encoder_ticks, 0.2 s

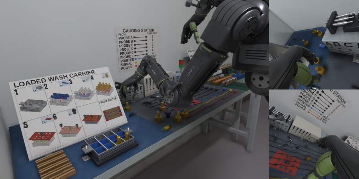R joints 111 11 -86 107 -105 96 -85, 424 51 363, 0 0 -100, 100 0 0, 96, tips 15 -12 123, 21 106 124, 4 106 125, -13 107 122, -28 104 102. L joints 27 13 -4 90 -22 -96 58, 538 374 81, 3 6 -100, -44 -89 -7, 34, tips 15 -23 125, 24 -71 125, 7 -72 126, -10 -40 66, -21 -39 59. Torso joints 471. Base. Camera -326 694 394, 89 -36 -29, -40 -92 -6
3310,2168,1072,3260,855,3136,1077,96,15,-12,123,21,106,124,4,106,125,-13,107,122,-28,104,102,2353,2201,1998,3068,1796,958,2704,34,15,-23,125,24,-71,125,7,-72,126,-10,-40,66,-21,-39,59,471,0,0,2048

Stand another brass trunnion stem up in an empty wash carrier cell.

3310,2168,1072,3261,855,3136,1077,96,15,-12,123,21,106,124,4,106,125,-13,107,122,-28,104,102,2353,2205,2013,3048,1787,961,2725,34,15,-22,124,24,-71,125,7,-72,125,-10,-40,66,-21,-39,59,471,0,0,2048
